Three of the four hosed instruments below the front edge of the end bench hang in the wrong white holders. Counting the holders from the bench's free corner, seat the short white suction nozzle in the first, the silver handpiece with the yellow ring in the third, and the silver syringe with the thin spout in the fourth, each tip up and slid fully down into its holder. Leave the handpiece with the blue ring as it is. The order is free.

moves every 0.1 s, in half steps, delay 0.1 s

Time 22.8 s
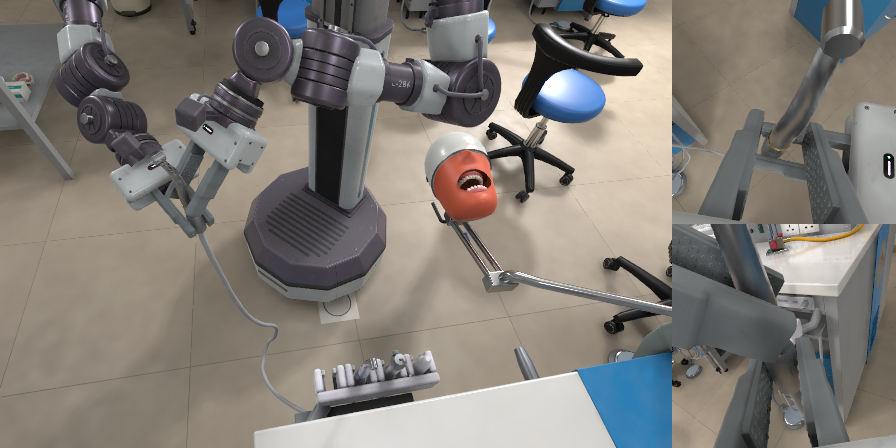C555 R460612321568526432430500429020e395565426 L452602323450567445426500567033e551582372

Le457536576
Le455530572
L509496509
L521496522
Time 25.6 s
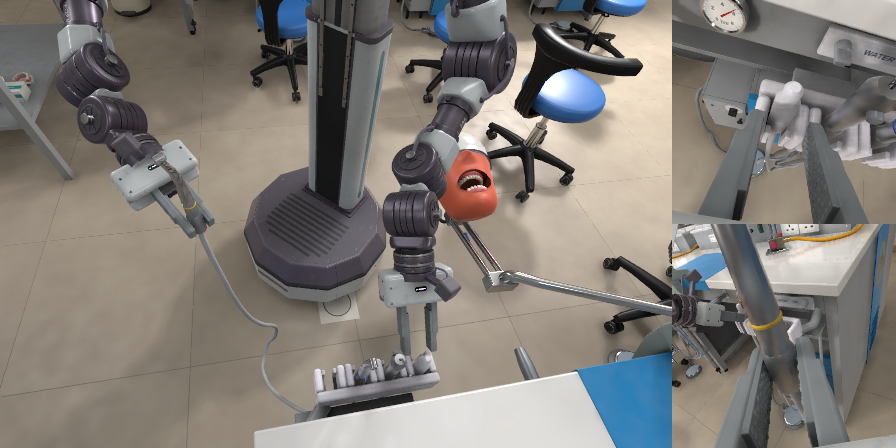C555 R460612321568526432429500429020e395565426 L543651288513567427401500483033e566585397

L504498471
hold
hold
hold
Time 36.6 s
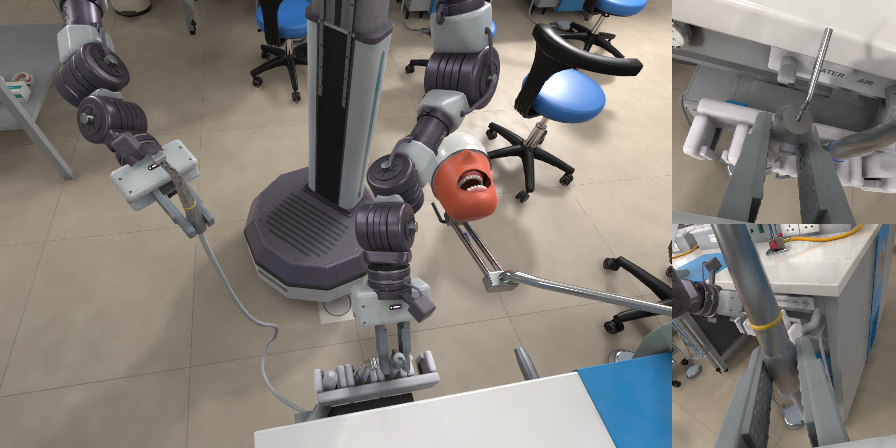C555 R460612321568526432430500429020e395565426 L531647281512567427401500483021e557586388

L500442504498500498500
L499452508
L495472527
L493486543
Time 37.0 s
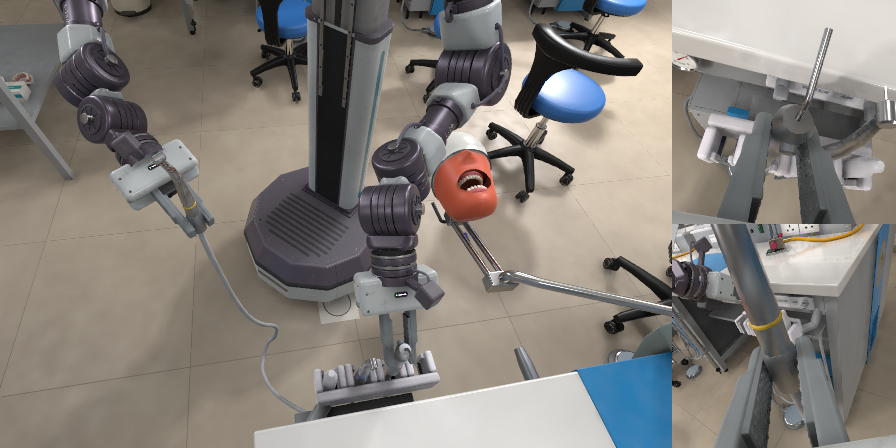C555 R460612321568526432430500429020e395565426 L531636282513567427401500483021e562585389

L499498559
L512504561
L534512548
L554518528
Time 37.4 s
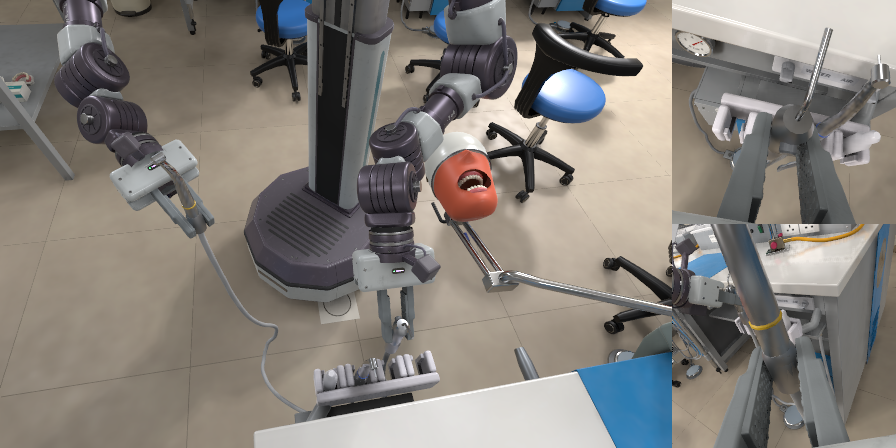C555 R460612321569526432430500429020e395565426 L531636291513567427401500483021e565585395

L556516511
L543512505
L523504503
L509500505
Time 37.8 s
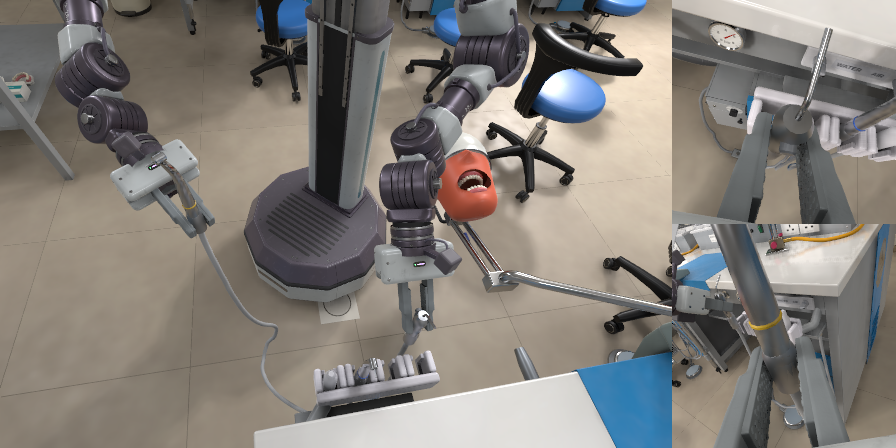C555 R460612321568526432430500429020e395565426 L541639294513567427401500483021e571583400

hold
hold
hold
hold
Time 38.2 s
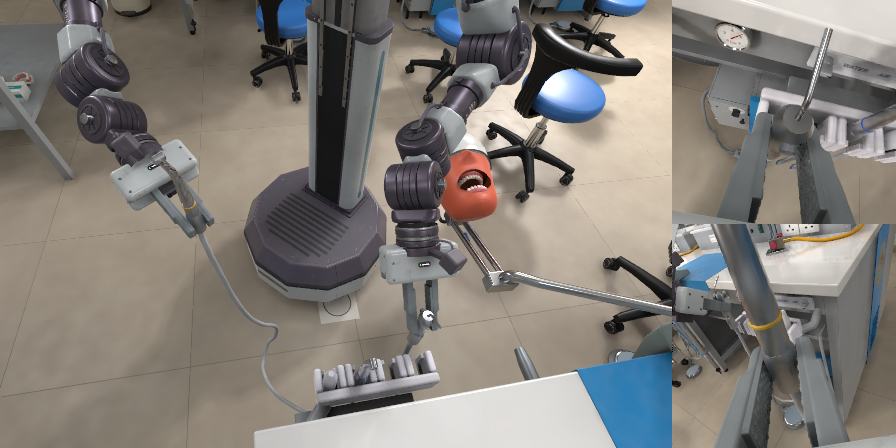C555 R460612321568526432430500429020e395565426 L542640294513567427401500483021e572582400

hold
hold
hold
hold
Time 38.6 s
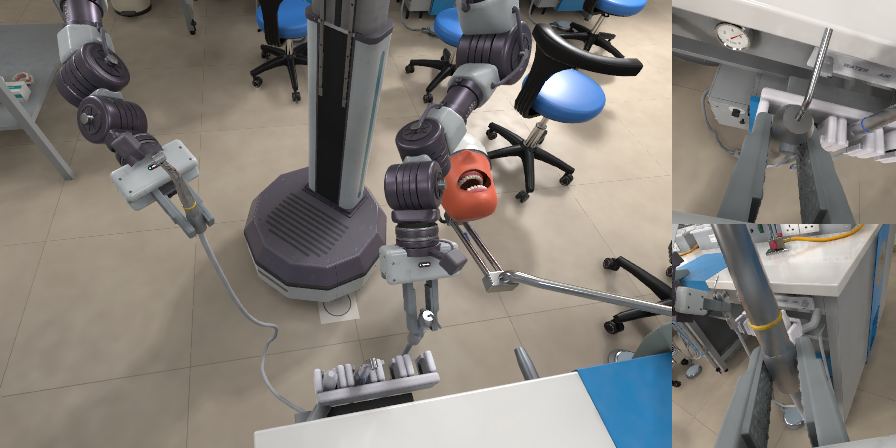C555 R460612321568526432430500429020e395565426 L542640294513567427401500483021e572583400

L501496494
L502498484
L504498469
L505498463
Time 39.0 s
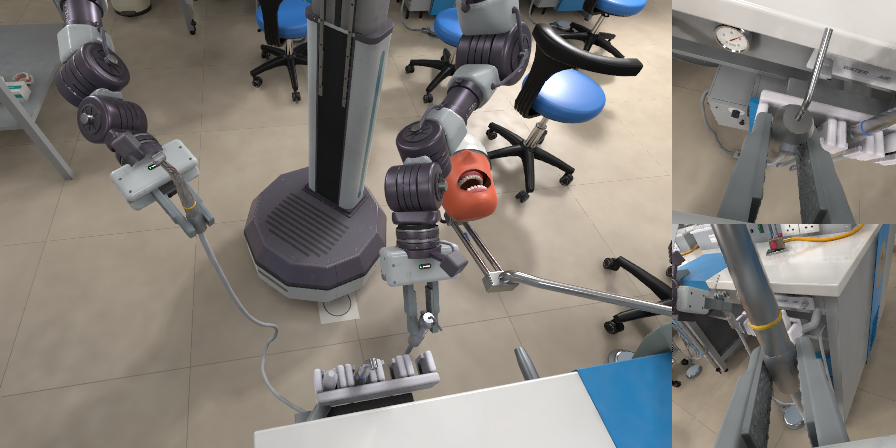C555 R460612321568526432430500429020e395565426 L542640293513567427401500483021e571583399

L507496463
L506496469
L505496479e497496476
L502496486
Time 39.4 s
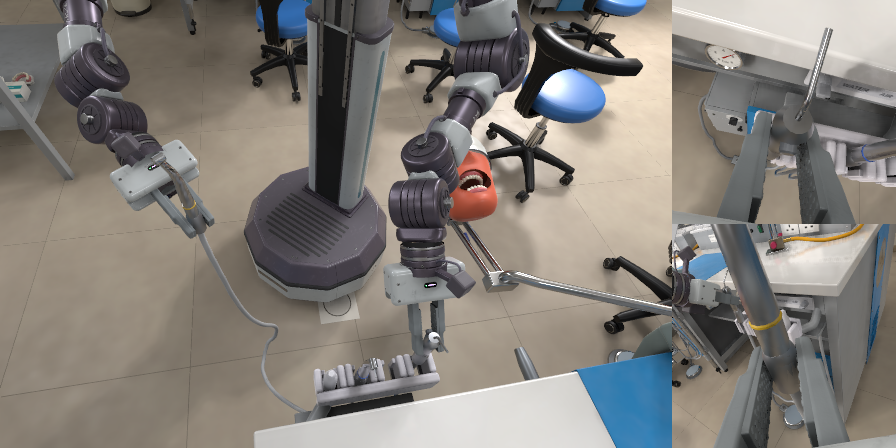C555 R460612321568526432430500429020e395565426 L543640286513567427401500483021e569583394

L501500494
L500506498
L498514502
L499524504
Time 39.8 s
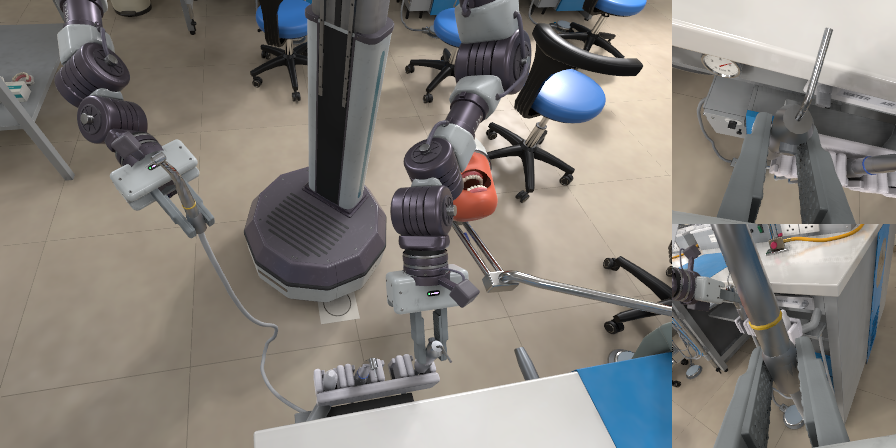C555 R460612321568526432430500429020e395565426 L544641283513567427401500483021e569582392

L499530504
L500532502
L500526502
L500518504
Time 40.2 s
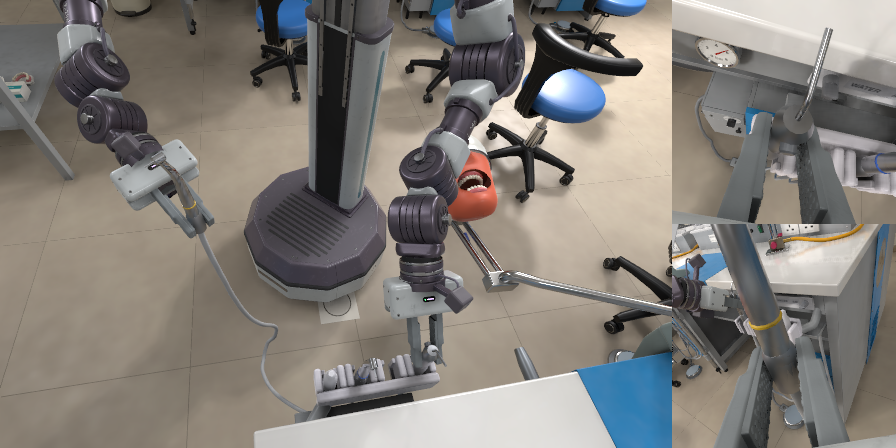C555 R460612321568526432430500429020e395565426 L543646283513567427401500483021e567583392

L499508504
hold
hold
hold
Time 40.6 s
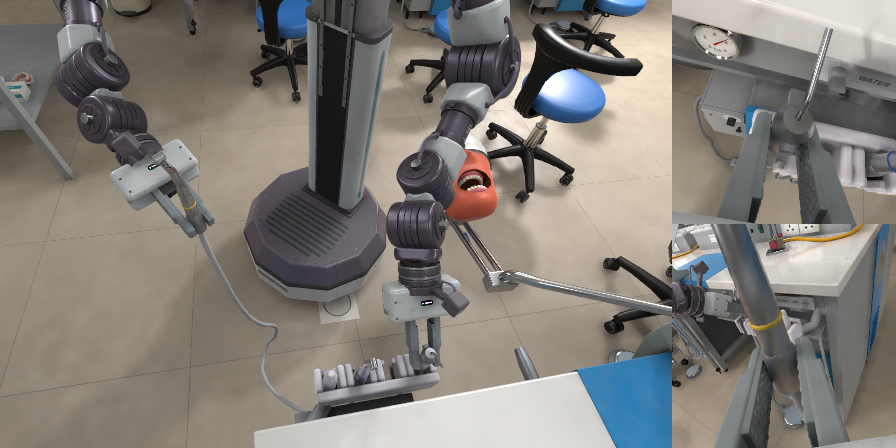C555 R460612321568526432430500429020e395565426 L543649283513567427401500483021e565584391

hold
hold
L500500502500500502512
hold
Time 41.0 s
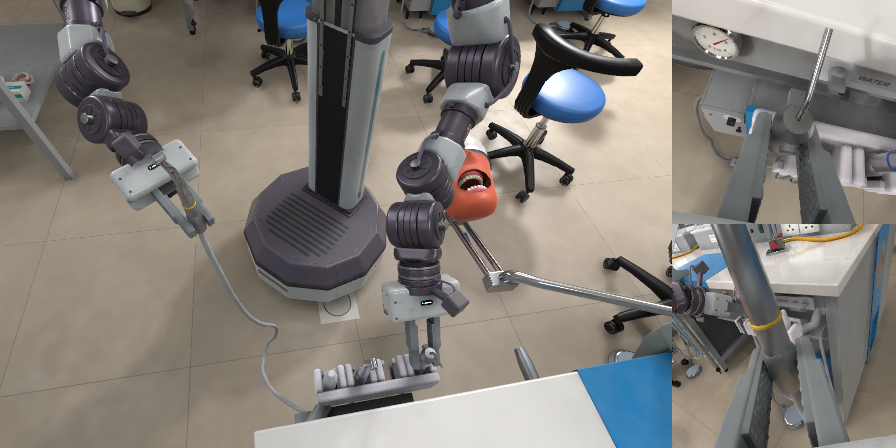C555 R460612321568526432430500429020e395565426 L543649283513567427401500483021e565584391

hold
hold
hold
hold
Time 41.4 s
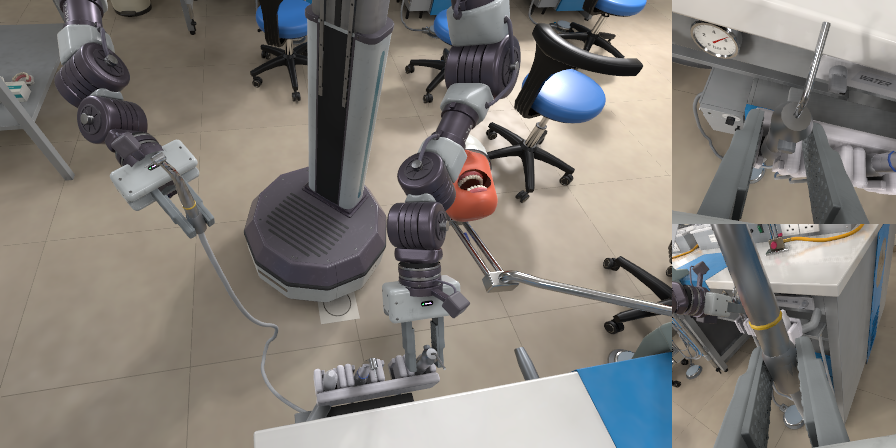C555 R460612321568526432430500429020e395565426 L543649283512567427401500483033e565584392

L499496508
L497496521
L493494539
L485488560500502498500
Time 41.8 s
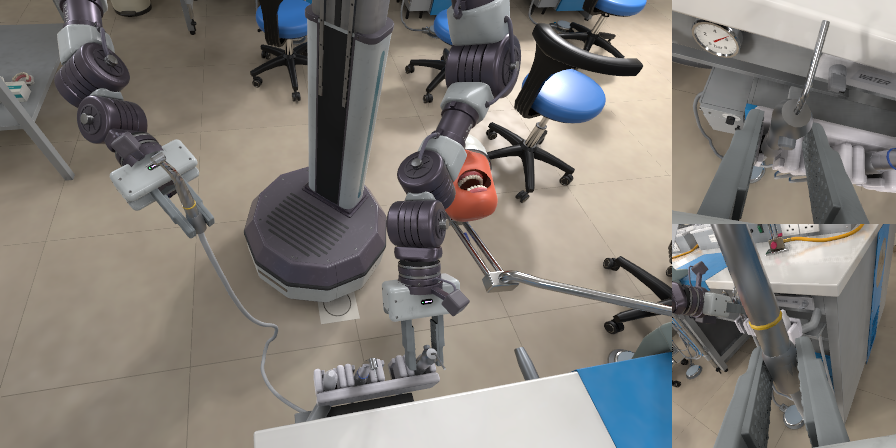C555 R460612321568526432430500429020e395565426 L543649285512567427401500483033e566584394

L475482572500504498500
L458472566500510500500
L440462554500518500500e519494526
L419452546500526500500e520492514
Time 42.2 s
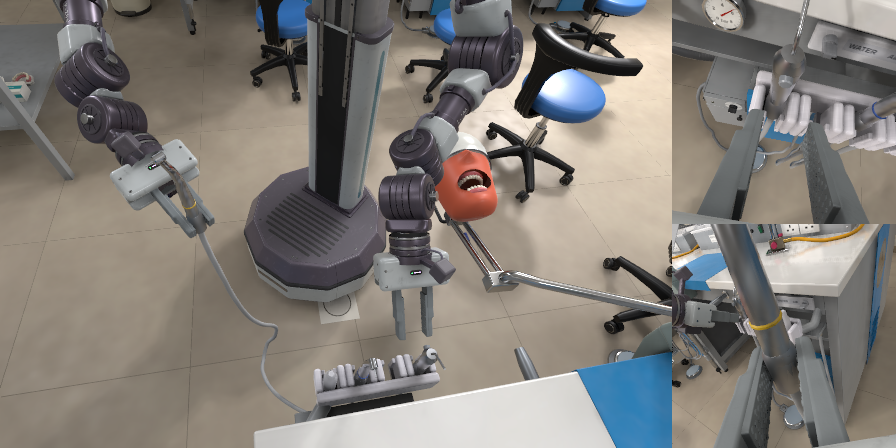C555 R460612321569526432430500429020e395565426 L539646296511567427401500486033e569584401

L403444548500532500500e515494508
L397440549500534500500e509496507
L393436550498534500500e504498501
L395436549498534500500
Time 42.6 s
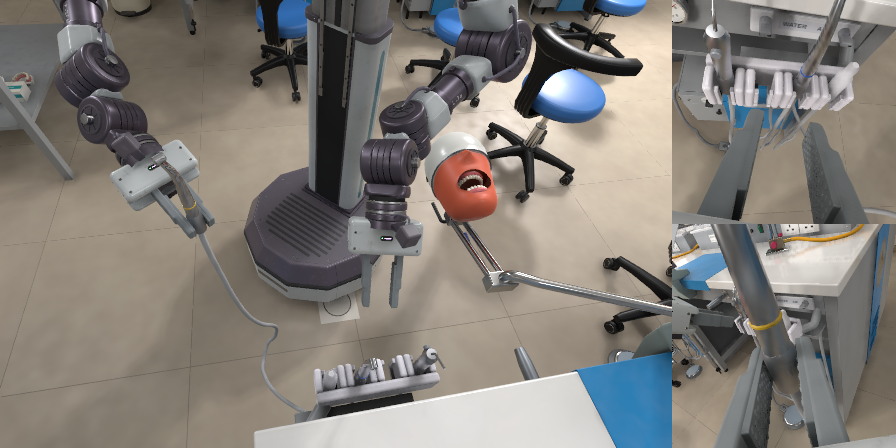C555 R460612321569526432430500429020e395565426 L522637305497567426400500505033e572583404

L392436552500534500500
L394436552500534500500
L392438552500536500500
L394438552500536500500
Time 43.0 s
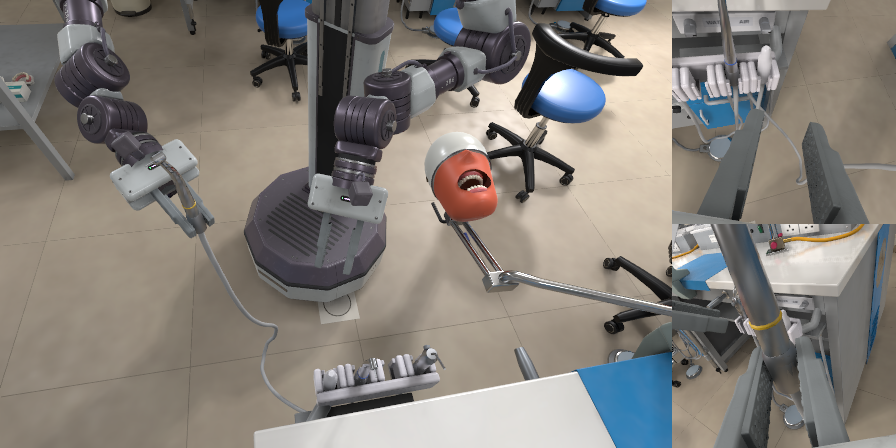C555 R460612321568526432430500429020e395565426 L502625314481567428404500526033e571583404

L394438554500534500500
L394436554500534502500
L396438555500534502500
L400438553500534500500
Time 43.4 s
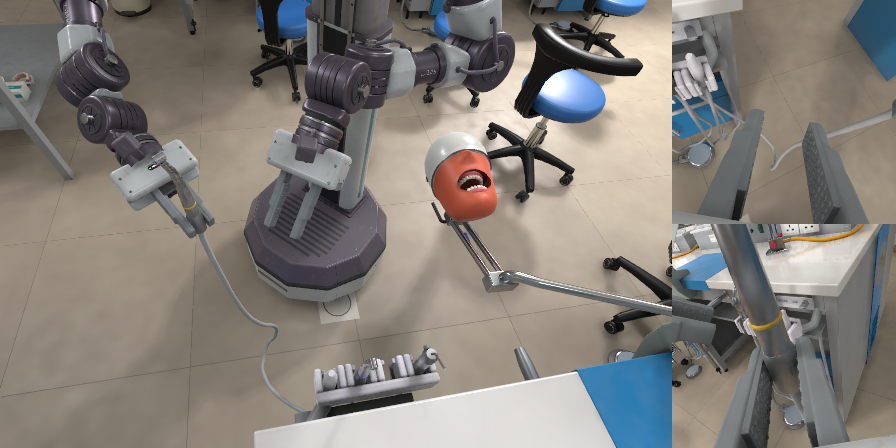C555 R460612321568526432430500429020e395565426 L482614323465567435412500547033e565586402

L405446544500530500500e451512460
L410454523500524500500e456504441
L420468502500516500500e454502441
L435482480500510500500e443508463
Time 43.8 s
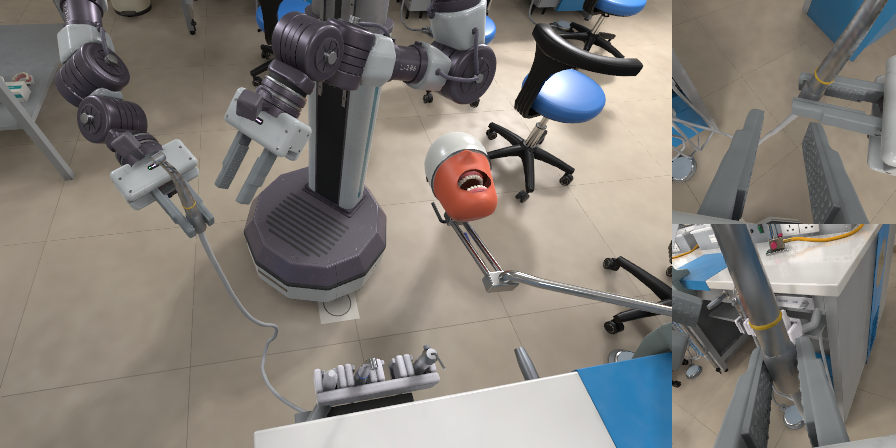C555 R460612321568526432430500429020e395565426 L464603331453567443423500564033e556588395

L448494470e436514486
L462500470e437514498
L469502478
L482500486
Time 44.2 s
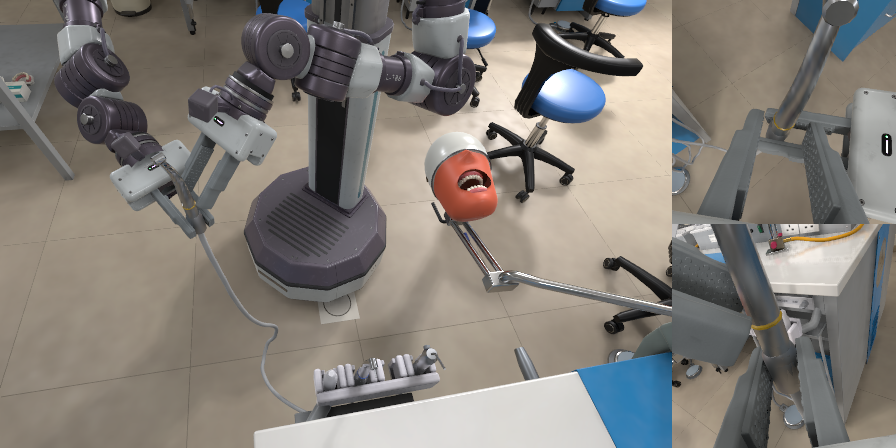C555 R460612321568526432430500429020e395565426 L454601325451567445426501567033e546589389

hold
hold
hold
hold
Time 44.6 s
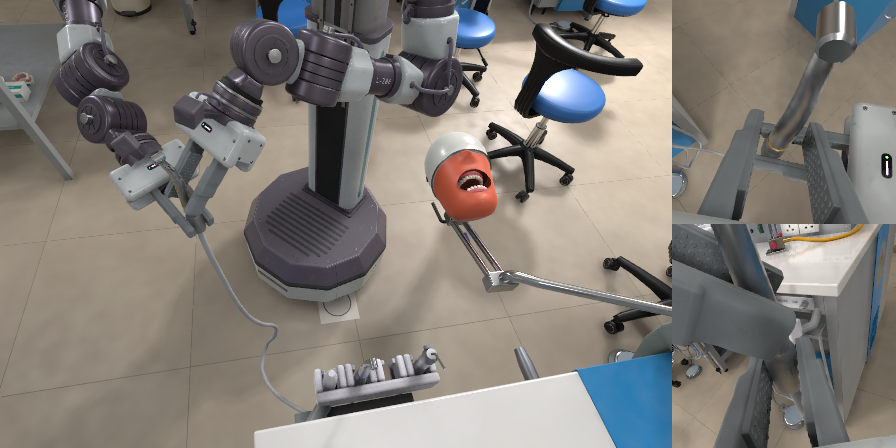C555 R460612321568526432430500429020e395565426 L451601323451567445426500567033e542590389

hold
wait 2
L500500502500500500467
hold
hold
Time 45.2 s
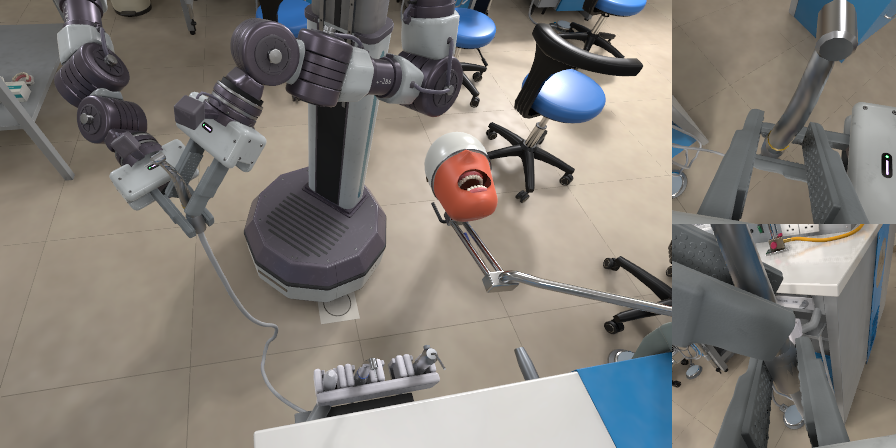C555 R460612321568526432430500429020e395565426 L452601323451567445426500567033e542590389

L500498504
hold
hold
hold
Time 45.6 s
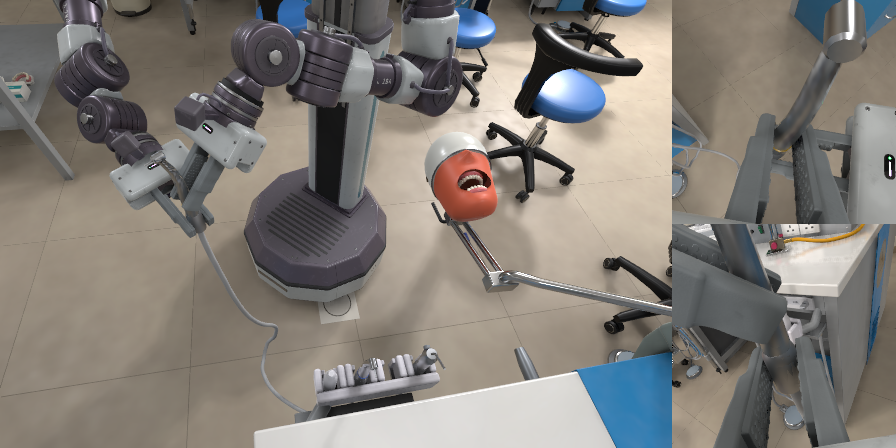C555 R460612321569526432430500429020e395565426 L452601323451567445426500567016e542590389

hold
R500498502500500500535
hold
hold
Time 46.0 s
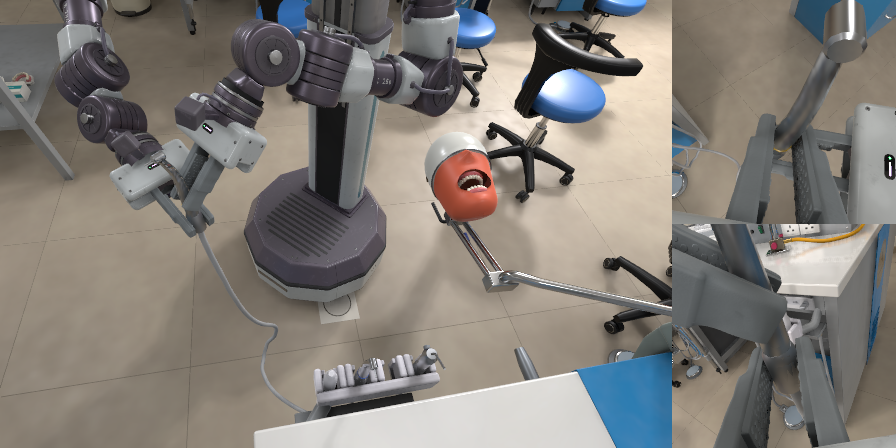C555 R460612321569526432430500429021e395565426 L452601323451567445426500567016e542590389

hold
hold
hold
hold
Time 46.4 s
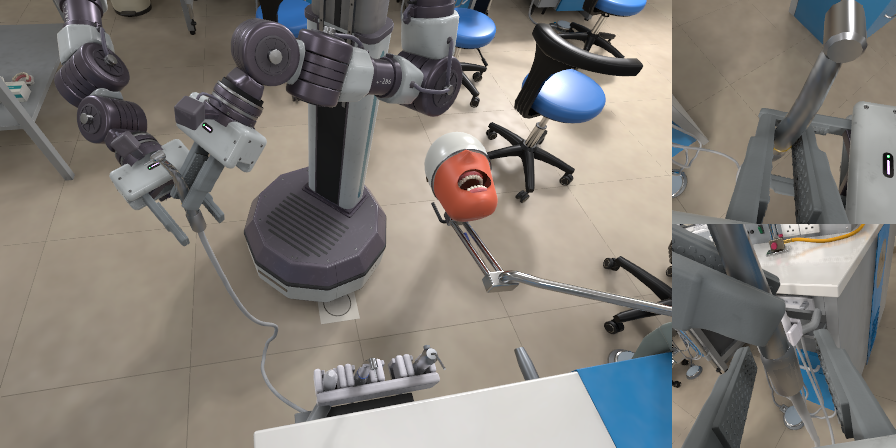C555 R460612321569526432430500429053e395565426 L452601323451567445426500567016e542590389

hold
R500498502
hold
L502498500
L511498491
L524498479
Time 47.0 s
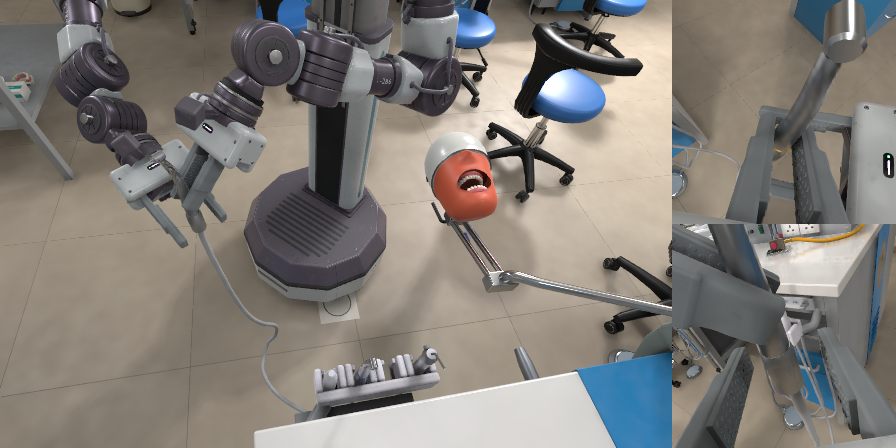C555 R460612321569526432430500429055e395565426 L452601323451567445426500567016e542590389

L540500463500498500500
L557504453500496500500
L568514451500490500500
L575526458500482500500
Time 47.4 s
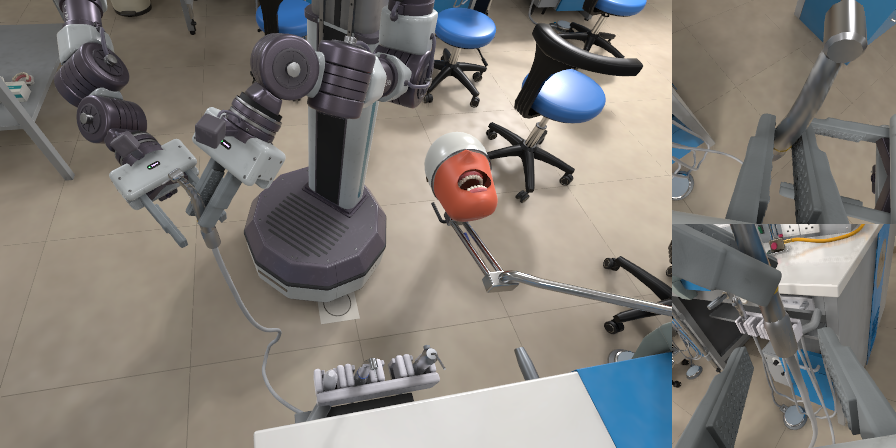C555 R460612321569526432430500429055e395565426 L460602315451567444425500566016e533592396

L586538463500472500500
L597546468498466500500
L607554469498460500500
L609556468498458498500
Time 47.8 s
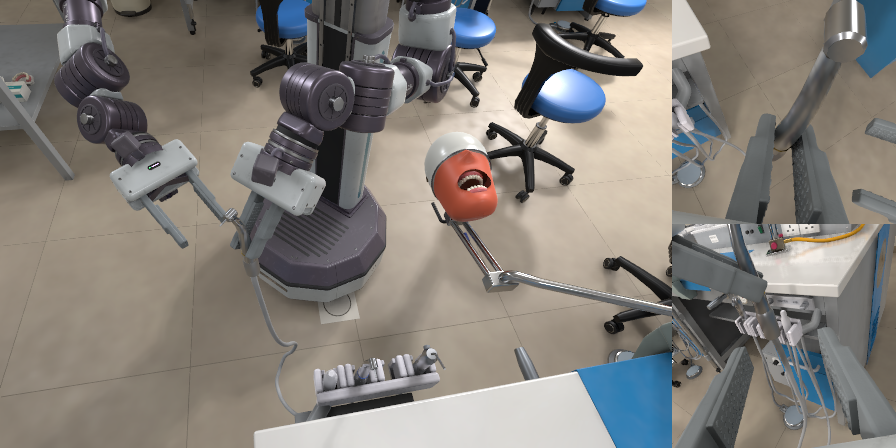C555 R460612321569526432430500429055e395565426 L476610308462567437414499551016e543592400

L611558466498458498500
L611558466500458498500
L611558468500458498500
L609558470500458498500
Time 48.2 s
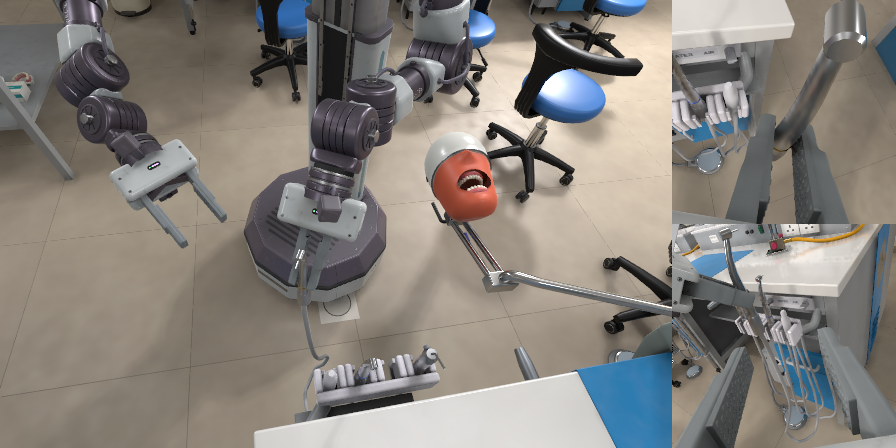C555 R460612321569526432430500429055e395565426 L496621301480567429404499527016e551591405

L609560472498458498500
L609558472498458500500
L604554475500460500500
L594548478500462500500
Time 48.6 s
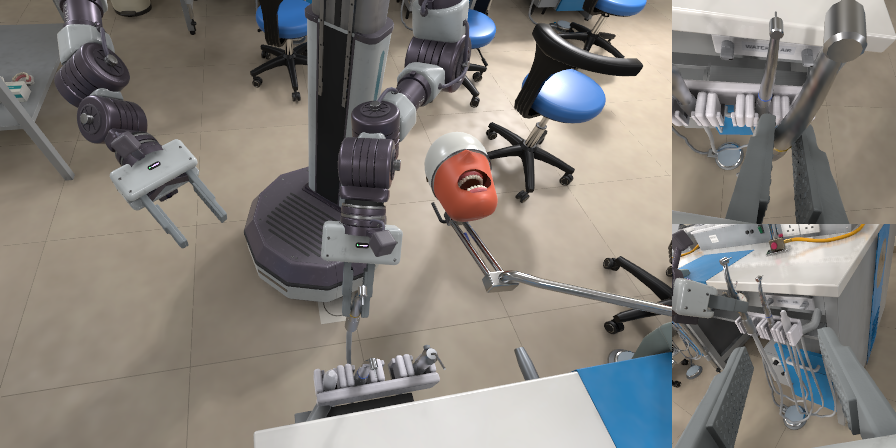C555 R460612321569526432430500429055e395565426 L516633295499567426400500501016e551591406

L571536485500472498500
L547524490500480498500
L524510497
hold
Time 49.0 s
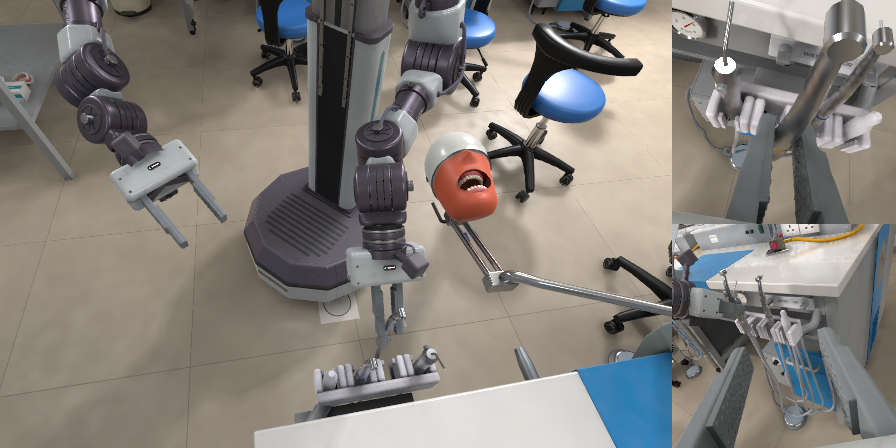C555 R460612321569526432430500429055e395565426 L529640292512567427401500484016e549591405

hold
hold
hold
hold
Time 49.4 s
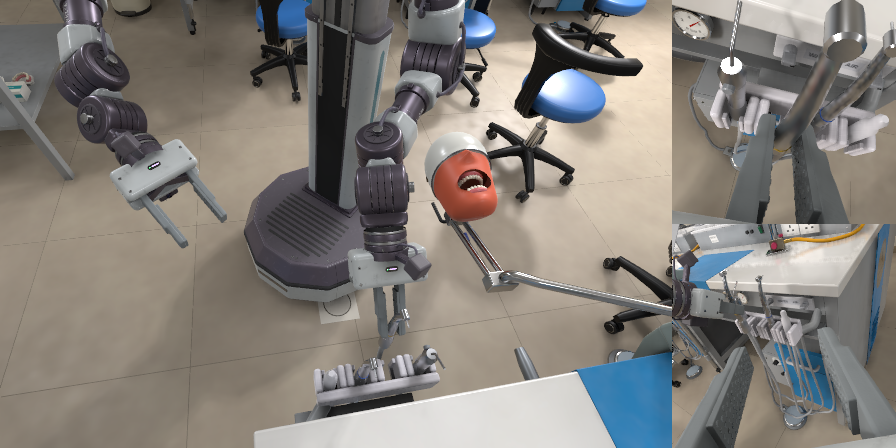C555 R460612321569526432430500429055e395565426 L530640292513567427401500483016e548591404

hold
L498496500
hold
hold
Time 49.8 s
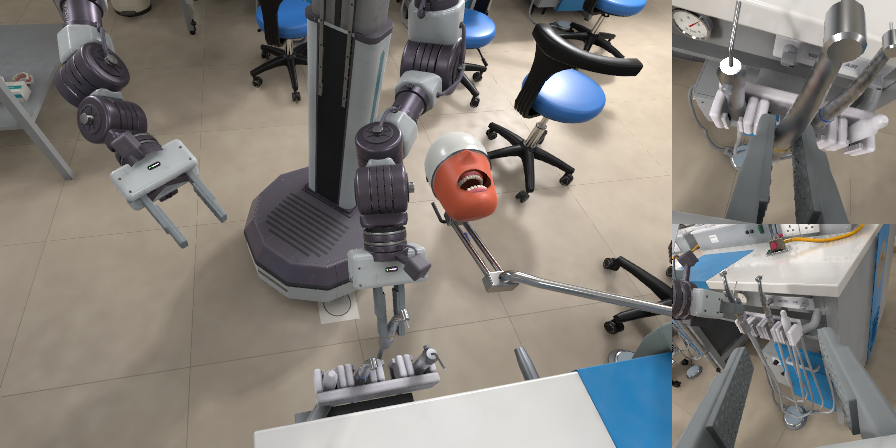C555 R460612321569526432430500429055e395565426 L529640292513567427401500483016e548591404

hold
L501494494
L504494483
L506494469
L507498463
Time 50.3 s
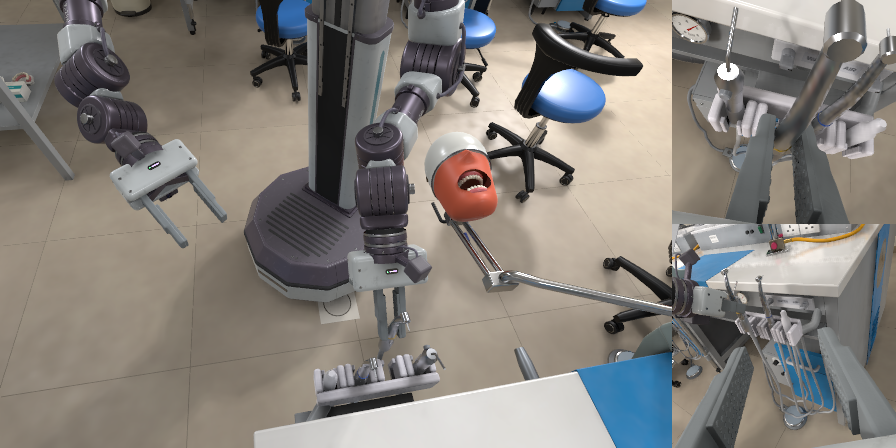C555 R460612321569526432430500429055e395565426 L530640290513567427401500483016e548591403

L507496461
L506496469
L503496477
L502496488
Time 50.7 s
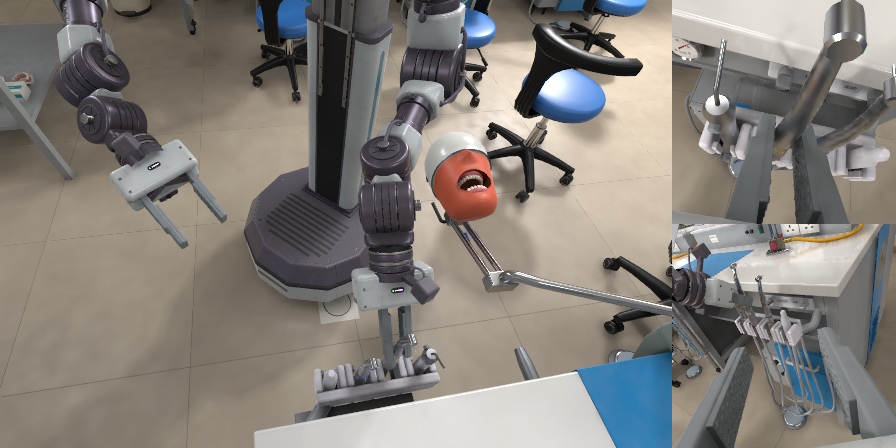C555 R460612321569526432430500429055e395565426 L531640283513567427401500483016e547591397

L501500494
L502504500
L500516502e499500494
L500526504e497500494
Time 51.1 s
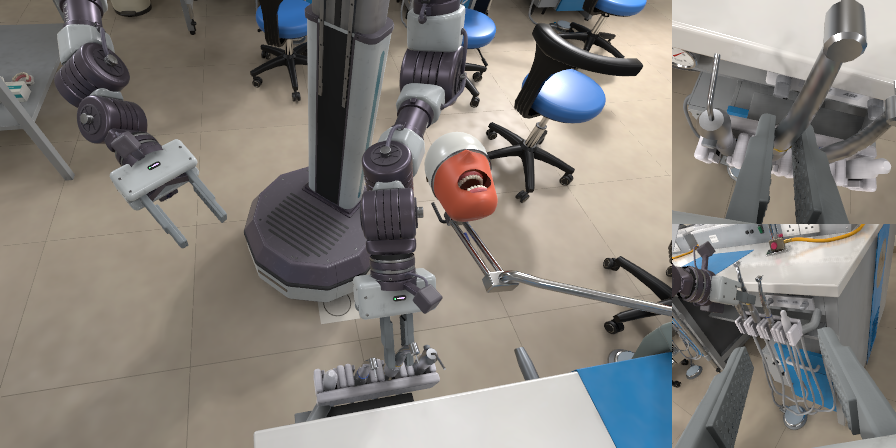C555 R460612321569526432430500429055e395565426 L531640281513567427401500483016e547591395

L498532502e495500493
L498530502
L498526502
L499520504
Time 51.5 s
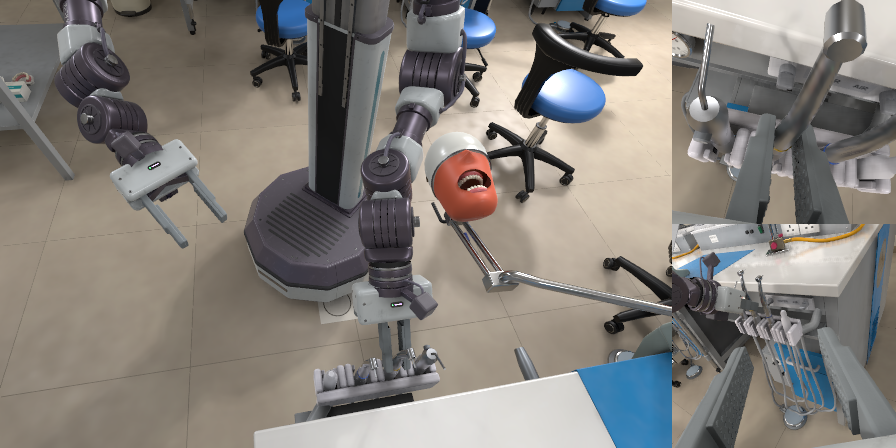C555 R460612321569526432430500429055e395565426 L531646281513567427401500483016e546591394

hold
hold
hold
L500498502500500500517
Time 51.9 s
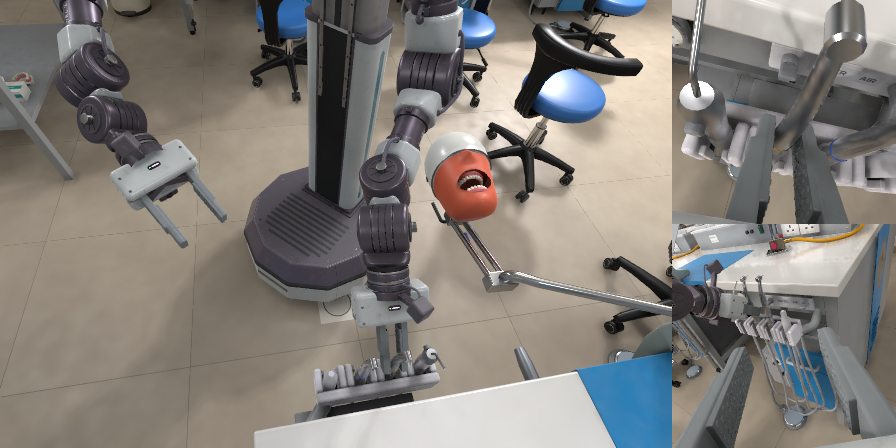C555 R460612321569526432430500429055e395565426 L531649281513567427401500483016e546591394

hold
hold
hold
hold
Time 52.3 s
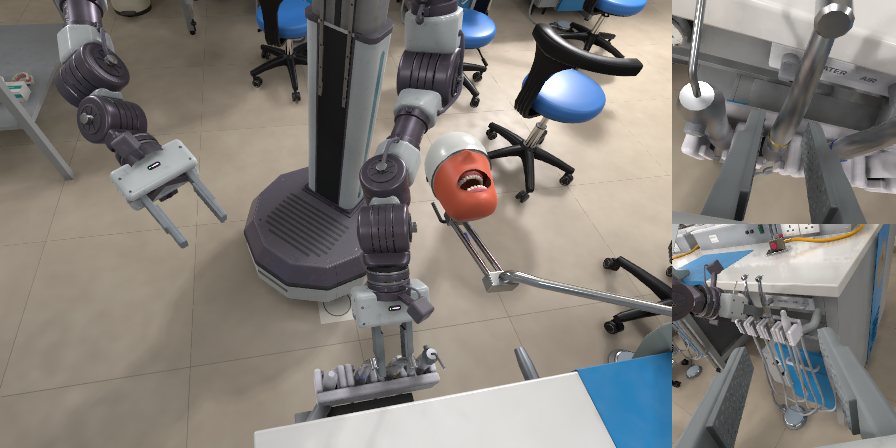C555 R460612321569526432430500429055e395565426 L531649281513567427401500483033e546591394

hold
hold
hold
L499496510
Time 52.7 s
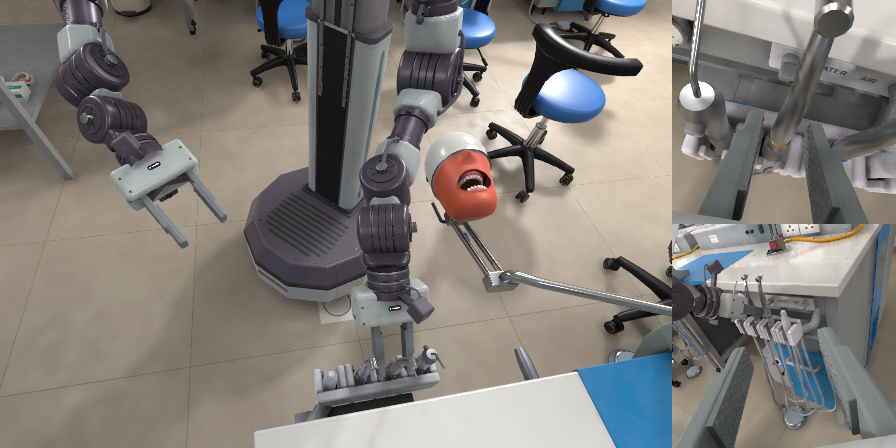C555 R460612321569526432430500429055e395565426 L531649281513567427401500483033e546591394

L497496523
L493496543
L488494566
L486494584
